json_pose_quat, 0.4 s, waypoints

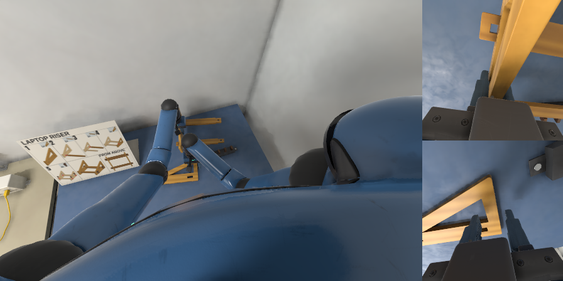R 365 -14 41, -21 4 -98, -20 -98 0, 42. L 582 10 90, -1 -4 -100, -23 -97 4, 16. Base. Camera 92 -20 851, 44 -14 -89, -31 -95 0
{"right": {"position": [0.365, -0.014, 0.041], "rotation": [0.010, -0.989, 0.101, 0.109], "gripper": 0.042}, "left": {"position": [0.582, 0.010, 0.090], "rotation": [0.021, 0.993, -0.115, -0.004], "gripper": 0.016}, "base": [0.000, 0.000, 0.000]}

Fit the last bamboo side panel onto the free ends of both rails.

{"right": {"position": [0.365, -0.014, 0.015], "rotation": [0.010, -0.989, 0.101, 0.104]}, "left": {"position": [0.582, 0.010, 0.091], "rotation": [0.024, 0.993, -0.115, -0.003], "gripper": 0.000}}
